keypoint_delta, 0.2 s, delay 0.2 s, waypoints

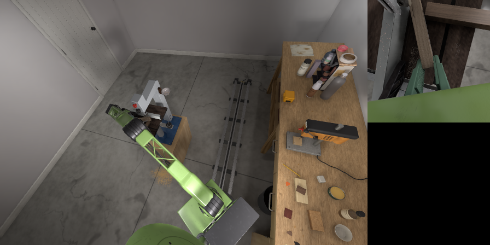R -654 1151 787, 49 87 5, 11 0 -99, 21. Base. Camera 2181, -14 84 53, 99 16 0

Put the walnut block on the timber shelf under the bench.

R481481456475508501480508545 B500500500
